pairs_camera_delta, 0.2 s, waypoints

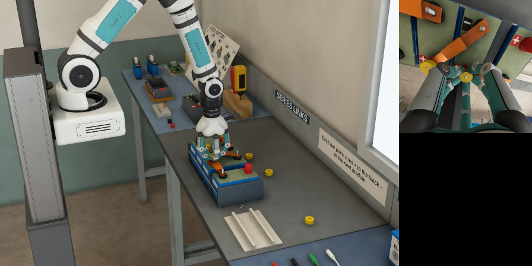R 44 73 1859, 3 90 44, -36 42 -83, 21, tips 0 -18 146, 18 -6 146, 12 16 147, -9 15 146, -16 -6 146. Base. Camera 1858, -3 -90 -44

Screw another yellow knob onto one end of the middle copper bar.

position x=+1 y=-1 z=-1 rotation rx=+0.2 ry=+0.2 rz=+0.2 grip=-15 thumb thumb_x=+0 thumb_y=+7 thumb_z=-3 index index_x=-9 index_y=+5 index_z=-5 middle middle_x=-8 middle_y=-8 middle_z=-5 ring ring_x=+3 ring_y=-9 ring_z=-4 little little_x=+8 little_y=+0 little_z=-4 | base forward=+0 left=+0 turn_left=+0.0
